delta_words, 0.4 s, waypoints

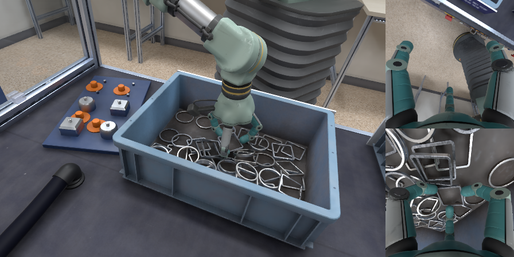R 121 422 442, 8 100 2, 35 -4 94, 49, tips 0 -34 137, 26 16 133, -29 16 136. L 704 65 608, 0 100 0, -83 0 -56, 142, tips 0 82 147, 71 -41 147, -71 -41 147. Base. Camera 443, 5 65 76, 100 -7 0

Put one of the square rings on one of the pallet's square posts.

R left 3 up 15 away 1 tipaway 0 close 15t500518491i483488491m522488488 L right 0
